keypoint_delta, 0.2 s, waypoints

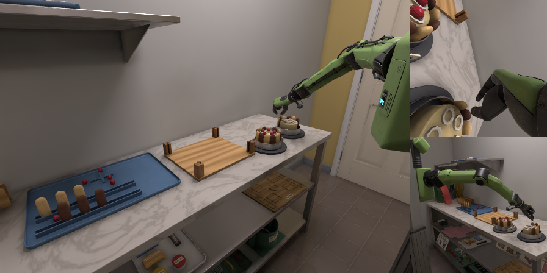R 440 378 1228, 19 81 55, -92 -6 40, 6, tips 15 32 124, 15 62 125, 6 44 74, -10 40 66. Base. Camera 1323, -1 39 92, 100 3 0

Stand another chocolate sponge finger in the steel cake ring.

R498499499504501499496501502t500499500i500500500m500500500r500500500 B500500584
